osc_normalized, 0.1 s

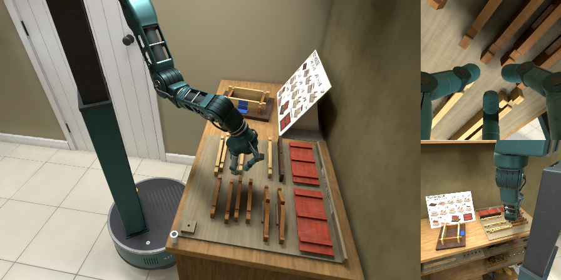R 276 -450 94, 1 1 -100, -90 43 0, 27, tips 0 -22 153, 19 11 152, -19 11 153. Base. Camera -66 -976 704, 32 72 -62, 91 -41 0

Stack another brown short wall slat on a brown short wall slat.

[-0.065, -0.097, -0.031, -0.001, -0.003, -0.058, 0.63, 0.000, 0.000, 0.000, 0.000, 0.000, 0.000, 0.000, 0.000, 0.000, 0.000, 0.000, 0.000]
